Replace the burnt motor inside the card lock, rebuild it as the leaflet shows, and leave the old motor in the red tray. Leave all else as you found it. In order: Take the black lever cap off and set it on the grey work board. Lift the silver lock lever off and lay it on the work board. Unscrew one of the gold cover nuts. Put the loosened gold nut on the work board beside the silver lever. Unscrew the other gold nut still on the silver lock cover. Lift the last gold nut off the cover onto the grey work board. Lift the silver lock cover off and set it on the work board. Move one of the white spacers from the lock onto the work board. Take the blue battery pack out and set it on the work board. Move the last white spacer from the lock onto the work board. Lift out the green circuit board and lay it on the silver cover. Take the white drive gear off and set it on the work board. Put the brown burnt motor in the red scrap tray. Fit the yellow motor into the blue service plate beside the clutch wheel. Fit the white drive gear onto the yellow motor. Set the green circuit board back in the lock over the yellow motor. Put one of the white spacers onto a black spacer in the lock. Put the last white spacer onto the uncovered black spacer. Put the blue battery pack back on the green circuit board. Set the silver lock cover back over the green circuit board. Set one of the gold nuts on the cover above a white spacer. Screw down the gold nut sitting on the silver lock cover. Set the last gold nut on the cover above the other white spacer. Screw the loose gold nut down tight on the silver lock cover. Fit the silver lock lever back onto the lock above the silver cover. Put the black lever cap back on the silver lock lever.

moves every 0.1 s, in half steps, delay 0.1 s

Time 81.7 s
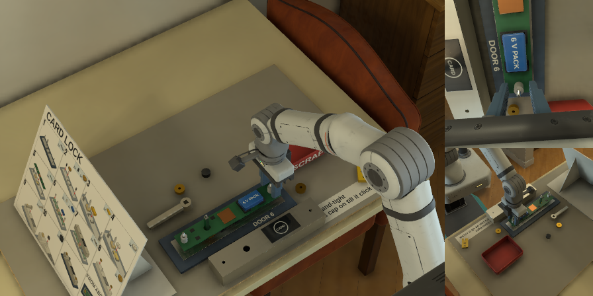C552 R513857492500600500445500583032e561748429

hold
R500500500
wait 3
R500500500500500500504
hold
hold
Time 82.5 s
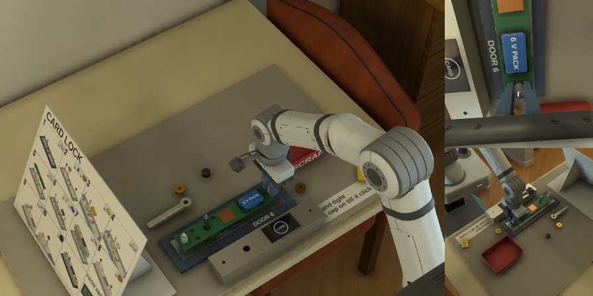C552 R513857492499600500445500583014e561748430

R500490500
R500478500
R501458498
R500444500
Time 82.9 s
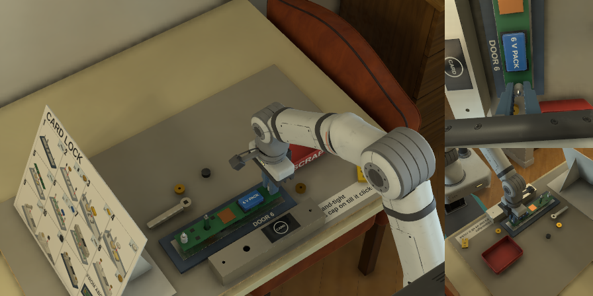C552 R513855492500600500445500583014e561748429

R499436502
R497440505
R490470520
R481508538
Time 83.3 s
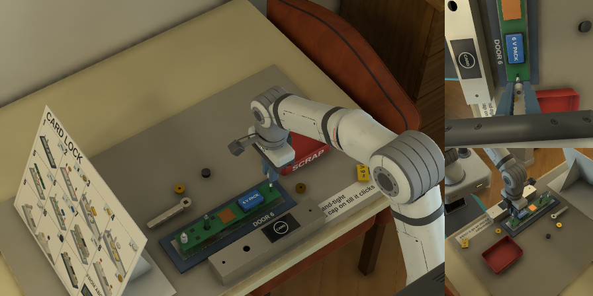C552 R512842494499600500445500583014e564746426

R473546554
R469564563
R469574563
R470574562
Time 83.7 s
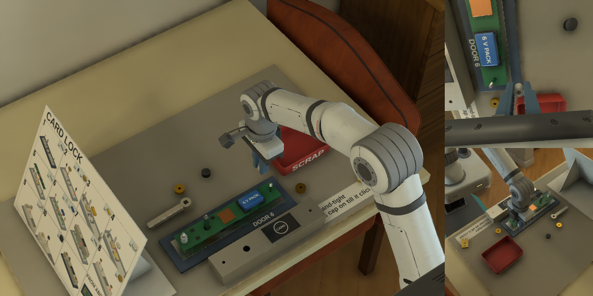C552 R506854506500600499445501583014e555755438

R477570547
R485562531
R491542514
R498522503
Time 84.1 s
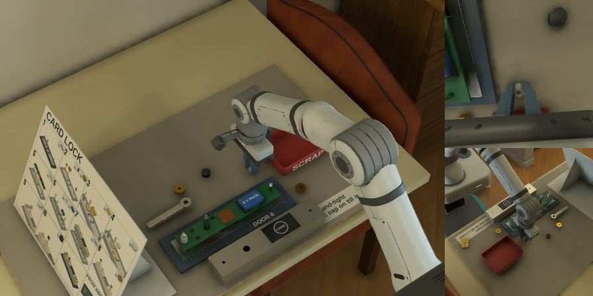C552 R502867513500600499445500583014e550763447

hold
hold
R501502498498500499518
R501500498
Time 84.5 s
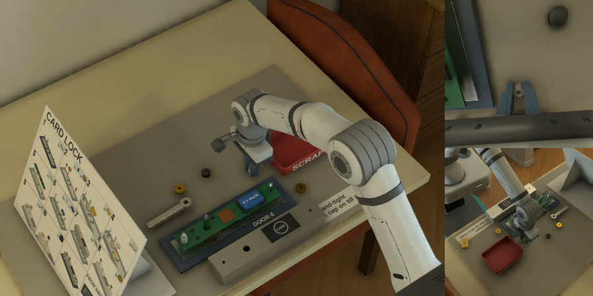C552 R502867513499600500445500583014e550763447

hold
hold
hold
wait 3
R500484500
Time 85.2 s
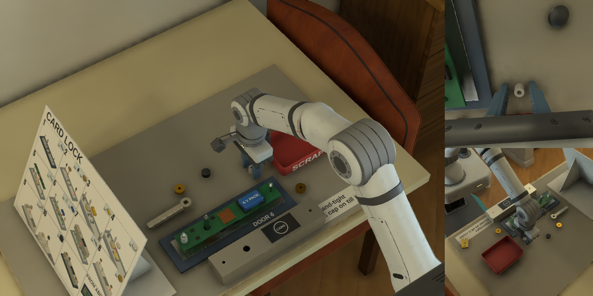C552 R502867513500600499445500583032e550763447

R500464496
R500444481
R499434461502500501514
R497440437
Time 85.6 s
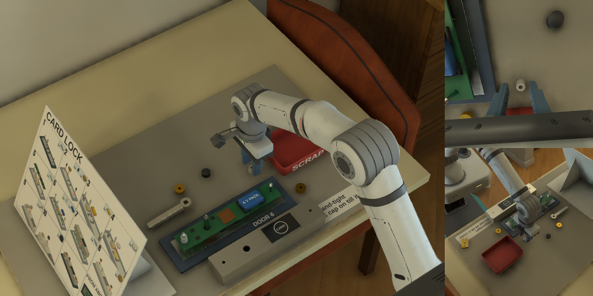C552 R502861512500600499445500583032e552760444

R498456418
R498472406
R497482408
R498490425
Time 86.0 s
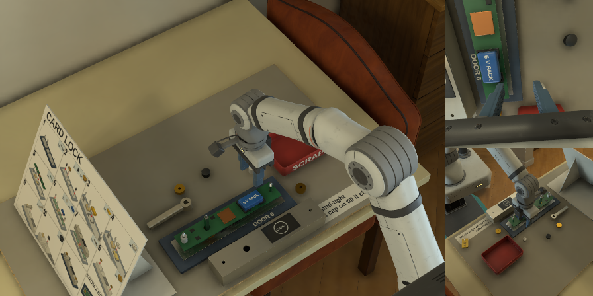C552 R502851496499600500445499583046e556751432

R499494450498500499500
R499498476
hold
hold
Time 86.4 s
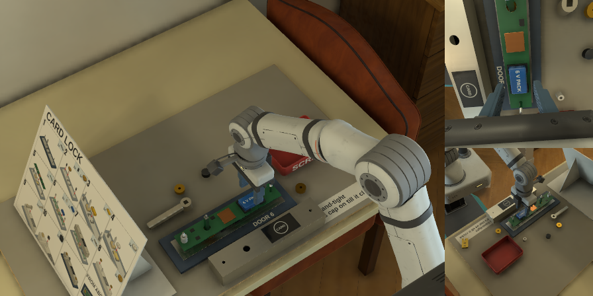C552 R501849484499600500445500583046e558747425

hold
R500512500
R500526500
R500532500
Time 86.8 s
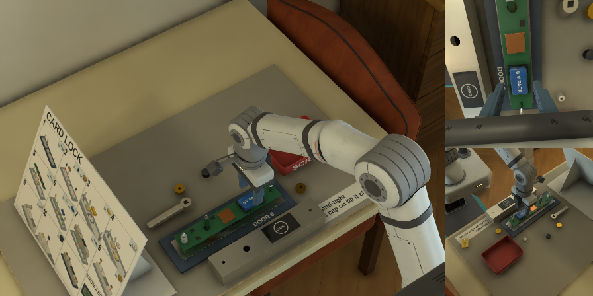C552 R501851484499600500445500583046e557748425

R500528500500500500477
R500518500
R500510500
hold
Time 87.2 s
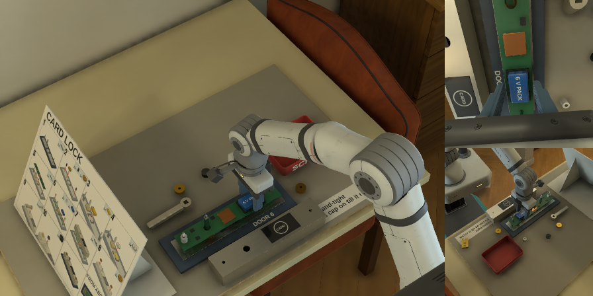C552 R501856484500600500445500583040e556749427

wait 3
R500500500500500500493
hold
hold
R500488500
R499474502
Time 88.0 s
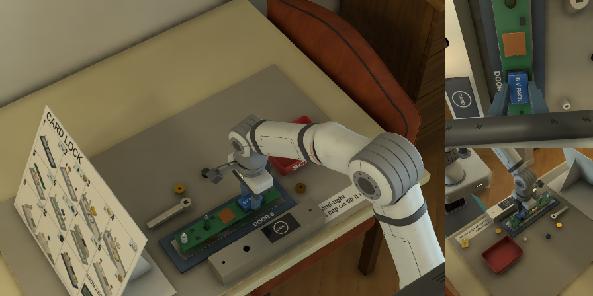C552 R501856484500600500445500583029e556749427

R496458507500500500504
R491458518
R479484544
R467518567
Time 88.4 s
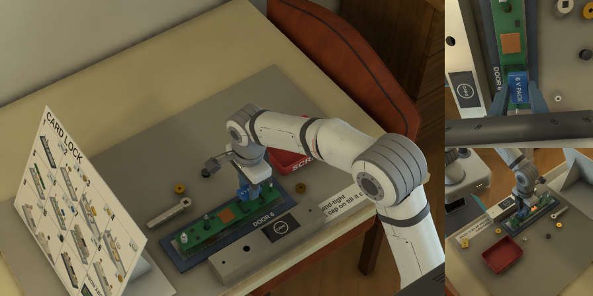C552 R500849487499600500445500583029e557748426

R459546580
R461556577
R471560560
R482560540
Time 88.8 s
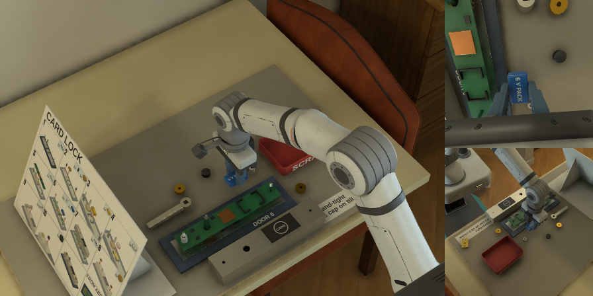C552 R491860504500600499445501583029e547761441

R490544520
R497526505
R500508500
hold
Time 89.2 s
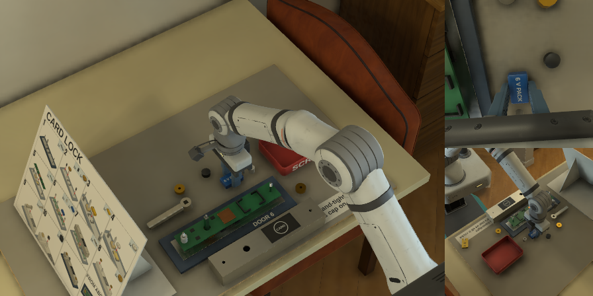C552 R490866506499600500445500583029e544764444

hold
R501502498500500500517
R501500498
hold
